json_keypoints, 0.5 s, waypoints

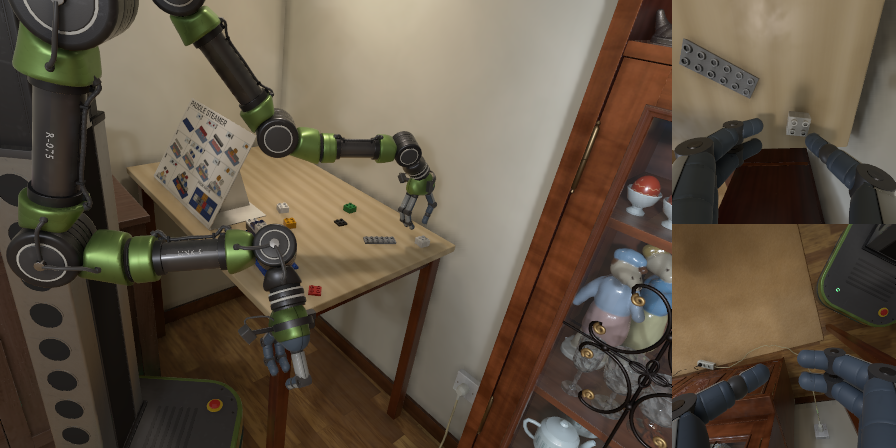R 371 -278 59, -1 -12 -99, -51 86 -10, 25, tips 0 -22 130, 12 20 130, -12 20 130. L 709 332 76, 8 -10 -99, 85 53 1, 43, tips 0 31 145, 12 -29 146, -12 -30 146. Base. Camera 384 -860 698, 7 87 -48, 99 -2 11
{"right": {"points": [371.7, -263.9, 178.1, 382.0, -297.1, 61.1, 359.1, -258.5, 56.8], "thumb": [0.0, -21.8, 129.6], "index": [11.5, 20.5, 130.1], "middle": [-11.5, 20.4, 130.3]}, "left": {"points": [699.3, 344.5, 194.9, 735.4, 348.9, 76.3, 681.9, 315.3, 75.5], "thumb": [0.0, 30.7, 145.0], "index": [11.5, -29.5, 146.3], "middle": [-11.5, -29.7, 146.3]}, "base": [0.0, 0.0, 0.000]}

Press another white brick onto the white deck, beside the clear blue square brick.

{"right": {"points": [371.3, -264.1, 177.6, 381.7, -297.3, 60.6, 358.8, -258.6, 56.3], "thumb": [0.0, -22.0, 128.7], "index": [11.5, 20.0, 130.3], "middle": [-11.5, 20.0, 130.4]}, "left": {"points": [725.3, 351.7, 180.7, 762.9, 349.5, 62.5, 708.6, 317.3, 62.7], "thumb": [0.0, 30.8, 144.7], "index": [11.5, -29.2, 146.3], "middle": [-11.5, -29.9, 146.2]}, "base": [-0.1, 0.0, 0.000]}
